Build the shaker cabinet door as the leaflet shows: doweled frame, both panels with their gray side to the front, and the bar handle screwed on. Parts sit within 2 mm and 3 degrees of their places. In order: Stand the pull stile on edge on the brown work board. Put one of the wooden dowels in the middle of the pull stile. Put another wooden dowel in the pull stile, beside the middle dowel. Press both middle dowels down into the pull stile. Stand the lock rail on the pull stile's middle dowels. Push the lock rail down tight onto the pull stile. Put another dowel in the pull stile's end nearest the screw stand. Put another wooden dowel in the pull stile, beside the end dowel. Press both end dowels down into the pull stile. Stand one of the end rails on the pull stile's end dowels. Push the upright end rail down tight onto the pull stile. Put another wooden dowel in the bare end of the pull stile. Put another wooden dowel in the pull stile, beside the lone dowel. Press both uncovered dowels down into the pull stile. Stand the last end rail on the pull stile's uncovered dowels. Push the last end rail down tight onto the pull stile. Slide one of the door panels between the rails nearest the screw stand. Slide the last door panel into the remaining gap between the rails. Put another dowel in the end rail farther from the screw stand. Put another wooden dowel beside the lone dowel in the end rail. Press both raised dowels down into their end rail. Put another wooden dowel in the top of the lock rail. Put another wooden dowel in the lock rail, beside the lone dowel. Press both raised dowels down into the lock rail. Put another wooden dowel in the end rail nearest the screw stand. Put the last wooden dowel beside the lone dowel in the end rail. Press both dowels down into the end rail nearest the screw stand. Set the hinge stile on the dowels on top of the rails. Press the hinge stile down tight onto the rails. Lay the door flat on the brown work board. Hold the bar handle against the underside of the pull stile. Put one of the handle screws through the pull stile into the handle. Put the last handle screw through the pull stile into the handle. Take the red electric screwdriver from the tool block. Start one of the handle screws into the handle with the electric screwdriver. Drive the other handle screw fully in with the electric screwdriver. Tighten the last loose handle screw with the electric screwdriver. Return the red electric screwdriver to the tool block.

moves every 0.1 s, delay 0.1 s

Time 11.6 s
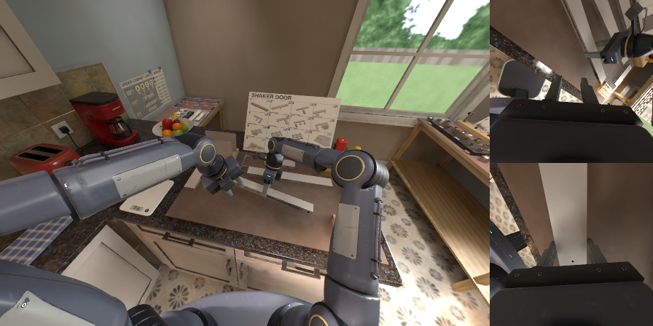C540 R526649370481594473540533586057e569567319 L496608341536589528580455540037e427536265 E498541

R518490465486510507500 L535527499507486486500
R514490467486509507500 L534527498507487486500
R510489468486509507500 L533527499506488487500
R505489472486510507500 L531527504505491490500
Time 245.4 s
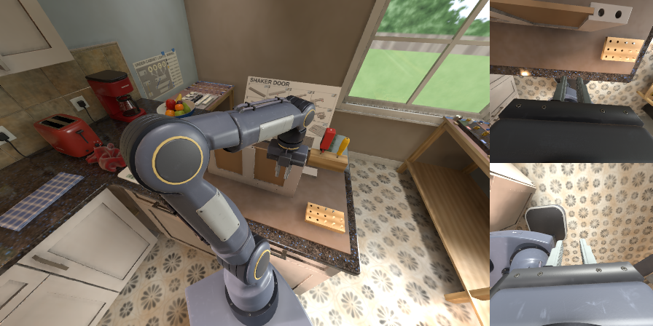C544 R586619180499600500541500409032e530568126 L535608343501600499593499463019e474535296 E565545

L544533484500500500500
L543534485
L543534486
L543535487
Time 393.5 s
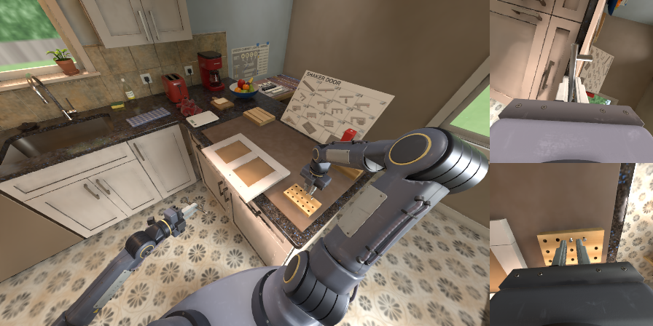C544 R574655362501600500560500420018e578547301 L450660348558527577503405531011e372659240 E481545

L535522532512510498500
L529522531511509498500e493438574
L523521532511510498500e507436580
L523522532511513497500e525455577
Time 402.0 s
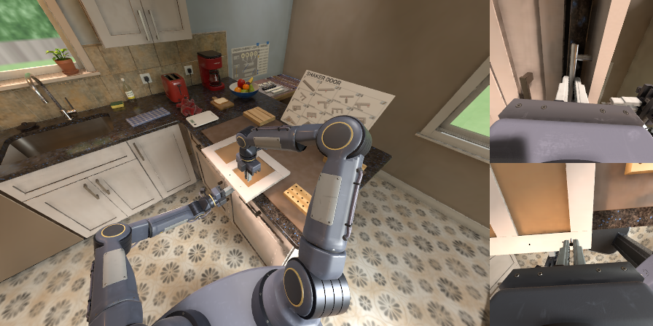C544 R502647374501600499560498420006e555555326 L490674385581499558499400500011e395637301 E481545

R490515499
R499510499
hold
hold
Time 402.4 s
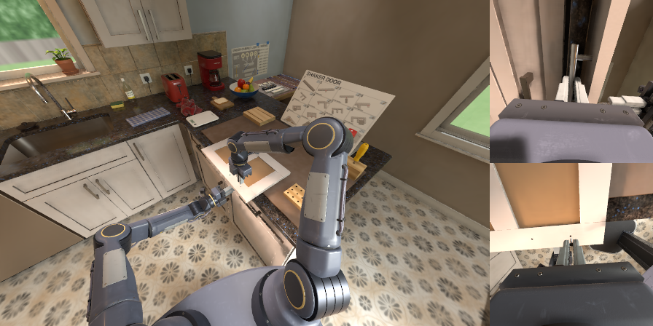C544 R496652374501600500560499420006e550558330 L490674385581499558499400500011e395636301 E481545

hold
hold
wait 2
R499503498500500501500
R499507498
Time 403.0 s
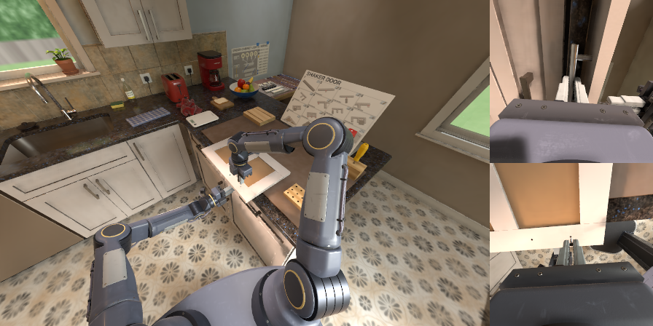C544 R496652374501600500560500420006e550558330 L490674385581499558499400500011e395636301 E481545

R499510499499500501500
R499509499
R499507499
R500505499
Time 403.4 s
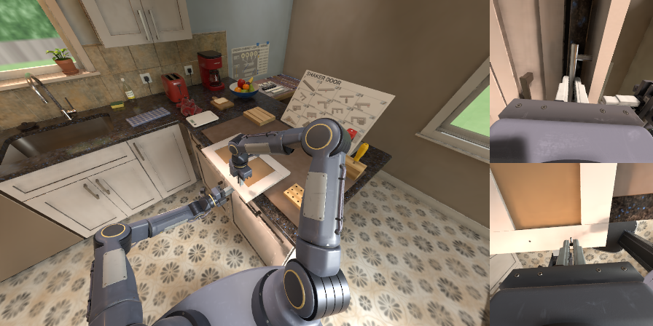C544 R496656374499600499560499420006e550560331 L490674385581499558499400500011e395636301 E481545

hold
hold
hold
R500504498 L499497499
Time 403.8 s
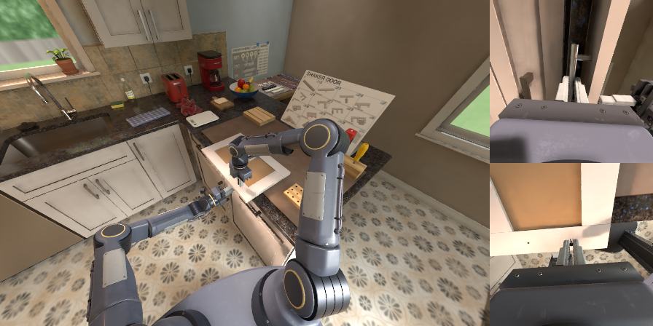C544 R496658374499600499560500420006e550560332 L490674385581499558499400500011e395636301 E481545

R500508498
R500509498
R500507499500500500510 L499497499501500499500
hold
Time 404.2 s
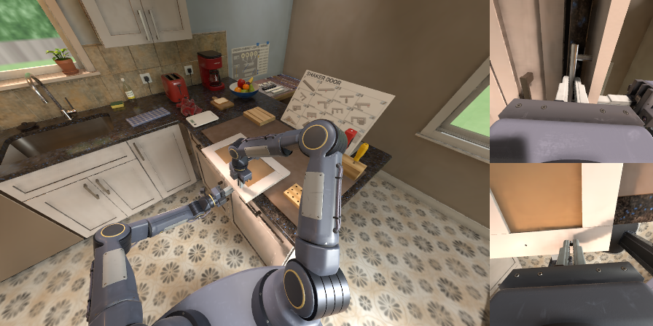C544 R496661374499600499560500420006e549561332 L490674385581499558499400500011e395636301 E481545

hold
hold
hold
hold
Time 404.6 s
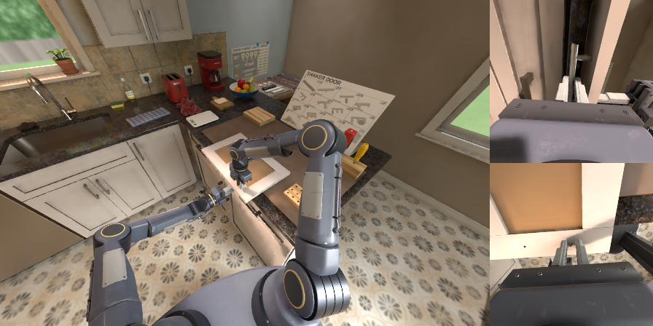C544 R496661374499600499560500420016e549562333 L489674385581499558499400500011e395636301 E481545

hold
hold
R500492498
R502484498
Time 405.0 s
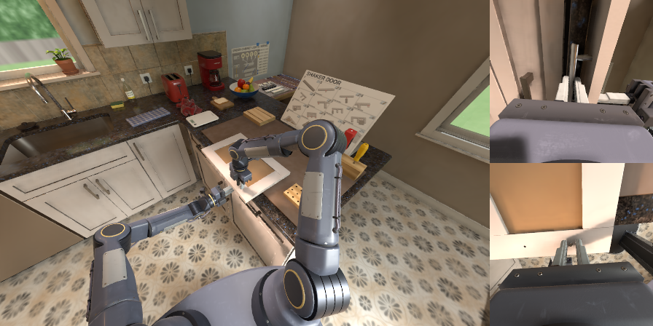C544 R496661374499600499560500420016e549562333 L489674385581499558499400500011e395636301 E481545

R514479495e514491490
R529480492
R543486489
R549492488
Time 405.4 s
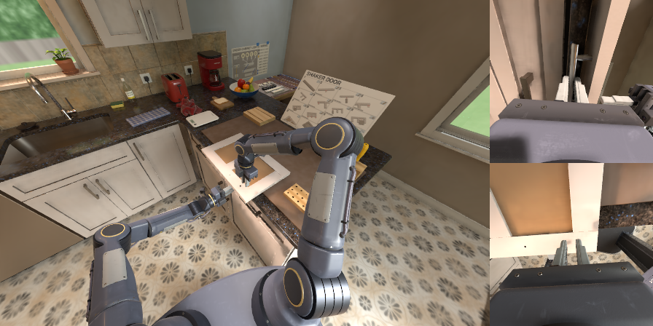C544 R504654372499600500560500420016e555557328 L489674385581499558499400500011e395636301 E481545

R552495488
R554496487
R553496487
R554496487500500499500
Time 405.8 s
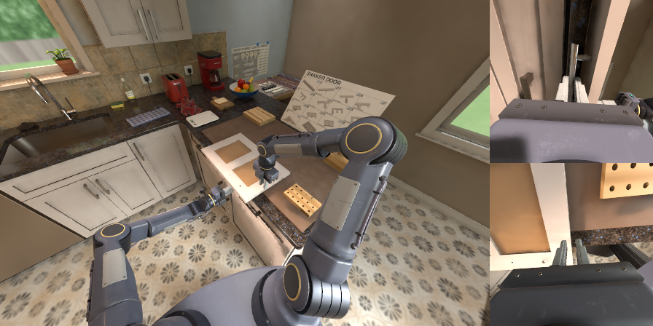C544 R525652367499600500560500420016e565551317 L489674385581499558499400500011e395636301 E481545

R554496487e519491474
R553496487
R552496487
R553496487 L500498499
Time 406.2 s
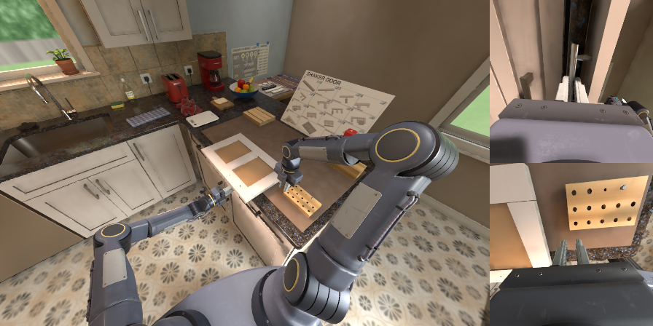C544 R548651362500600500560500420016e573547305 L489675385581499558499400500011e395636301 E481545

R552496487500500499500
R552496487
R548500488
R540506490
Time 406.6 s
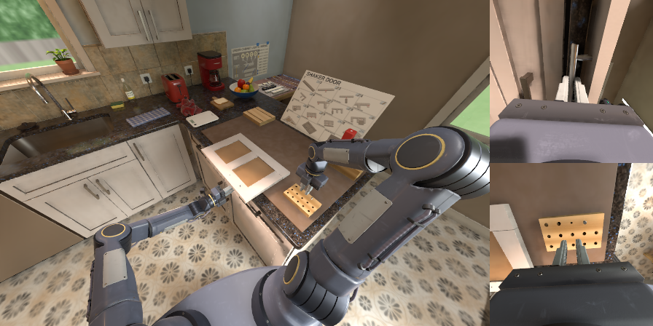C544 R569649357500600500560500420016e575544295 L489675385581499558499400499011e395636301 E481545

R523512494
R508514497
R500509499
R499503498
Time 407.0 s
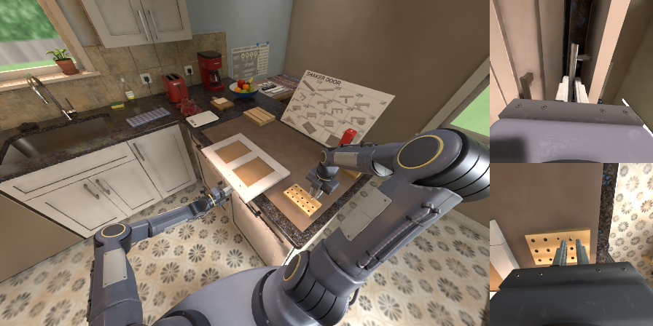C544 R578655355500600499560500420016e577545295 L489675385581499558499400499011e395636301 E481545

hold
hold
hold
hold
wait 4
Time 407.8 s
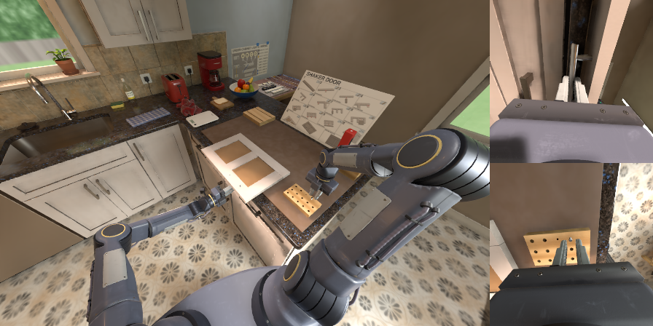C544 R578655355500600500560499420016e578545295 L489675385581499558499400499011e395636301 E481545

hold
R499504500501500500500
R499509500
R499511500
R499510499
R499506499
